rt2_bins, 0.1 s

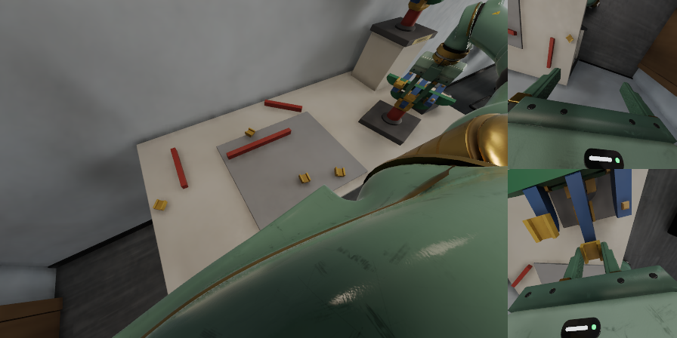R 239 -794 201, 0 -1 -100, -99 -16 0, 31. L 470 249 440, 0 0 -100, 0 100 0, 110. Base. Head -34 59. Camera 116 -39 576, 43 -29 -85, -57 -82 0

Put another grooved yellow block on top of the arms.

0 128 128 129 128 128 128 150 128 128 128 128 128 128 0 128 128 128 128 128
